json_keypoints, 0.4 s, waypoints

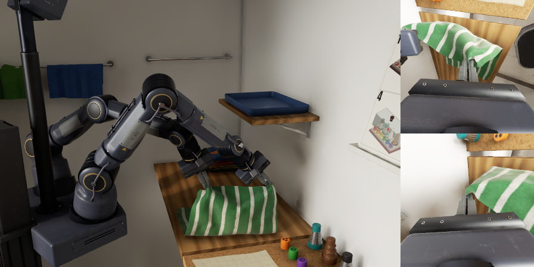R 538 -521 200, 67 -23 -71, -60 40 -69, 2. L 363 -384 210, 43 -8 -90, -76 50 -41, 2. Base. Camera -507 -1202 729, 69 67 -27, 69 -72 -1
{"right": {"points": [457.9, -493.1, 284.6, 544.3, -525.5, 207.0, 531.2, -516.9, 192.0]}, "left": {"points": [311.6, -375.1, 318.1, 354.8, -378.8, 205.6, 371.7, -389.9, 214.7]}, "base": [0.0, 0.0, 0.000]}

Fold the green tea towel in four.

{"right": {"points": [486.1, -452.3, 289.0, 568.4, -488.7, 209.0, 556.1, -480.7, 195.3]}, "left": {"points": [336.7, -337.0, 317.0, 377.4, -346.2, 204.0, 393.5, -356.6, 212.6]}}
